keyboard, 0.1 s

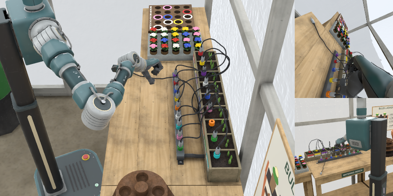R 7 1025 1268, 47 88 -5, 28 -10 96, 15, tips 17 26 106, 17 68 108, 6 43 74, -10 40 66, -21 39 60. Base. Camera 1192, -2 67 74, 100 3 0

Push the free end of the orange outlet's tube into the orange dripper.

> a12 r6 w20 i1 e1 j4
